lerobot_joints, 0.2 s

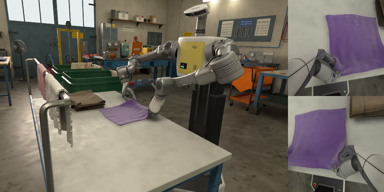R joints 24 70 -43 130 83 -69 86, 407 -223 844, -58 61 -54, 62 -10 -78, 0, tips 19 53 131, 19 64 136, 4 56 133, -11 55 131. L joints 69 53 -96 131 64 -45 128, 407 19 845, -58 -61 -54, -62 -10 78, 0, tips 18 -47 133, 25 -61 135, 4 -55 135, -11 -53 131. Torso joints 721. Base. Camera 1077 911 1236, -53 -81 -26, -84 54 4
{"right_j1.pos": 23.6, "right_j2.pos": 69.7, "right_j3.pos": -43.2, "right_j4.pos": 130.4, "right_j5.pos": 82.7, "right_j6.pos": -68.9, "right_j7.pos": 85.9, "right_grip.pos": 0, "right_thumb_x.pos": 19.2, "right_thumb_y.pos": 52.6, "right_thumb_z.pos": 130.8, "right_index_x.pos": 19.4, "right_index_y.pos": 63.7, "right_index_z.pos": 135.9, "right_middle_x.pos": 4.5, "right_middle_y.pos": 56.4, "right_middle_z.pos": 133.3, "right_ring_x.pos": -10.9, "right_ring_y.pos": 54.7, "right_ring_z.pos": 131.0, "left_j1.pos": 68.5, "left_j2.pos": 52.8, "left_j3.pos": -96.5, "left_j4.pos": 131.4, "left_j5.pos": 64.3, "left_j6.pos": -45.1, "left_j7.pos": 127.6, "left_grip.pos": 0, "left_thumb_x.pos": 18.1, "left_thumb_y.pos": -46.9, "left_thumb_z.pos": 132.6, "left_index_x.pos": 25.3, "left_index_y.pos": -60.9, "left_index_z.pos": 134.8, "left_middle_x.pos": 4.5, "left_middle_y.pos": -54.5, "left_middle_z.pos": 135.0, "left_ring_x.pos": -11.5, "left_ring_y.pos": -52.5, "left_ring_z.pos": 130.9, "t1.pos": 721.0, "forward.pos": 0.0, "left.pos": 0.0, "turn_left.pos": 0.0}

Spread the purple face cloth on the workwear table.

{"right_j1.pos": 22.6, "right_j2.pos": 70.1, "right_j3.pos": -43.4, "right_j4.pos": 131.3, "right_j5.pos": 82.0, "right_j6.pos": -68.4, "right_j7.pos": 86.1, "right_grip.pos": 0, "right_thumb_x.pos": 22.2, "right_thumb_y.pos": 77.7, "right_thumb_z.pos": 115.9, "right_index_x.pos": 21.2, "right_index_y.pos": 40.4, "right_index_z.pos": 125.8, "right_middle_x.pos": 5.5, "right_middle_y.pos": 49.4, "right_middle_z.pos": 129.8, "right_ring_x.pos": -10.9, "right_ring_y.pos": 54.7, "right_ring_z.pos": 131.0, "left_j1.pos": 67.5, "left_j2.pos": 52.6, "left_j3.pos": -96.7, "left_j4.pos": 132.1, "left_j5.pos": 63.1, "left_j6.pos": -45.4, "left_j7.pos": 128.5, "left_grip.pos": 0, "left_thumb_x.pos": 22.1, "left_thumb_y.pos": -77.8, "left_thumb_z.pos": 115.1, "left_index_x.pos": 22.0, "left_index_y.pos": -42.8, "left_index_z.pos": 126.6, "left_middle_x.pos": 5.4, "left_middle_y.pos": -44.0, "left_middle_z.pos": 128.9, "left_ring_x.pos": -11.5, "left_ring_y.pos": -52.5, "left_ring_z.pos": 130.9, "t1.pos": 721.0, "forward.pos": 0.0, "left.pos": 0.0, "turn_left.pos": 0.0}
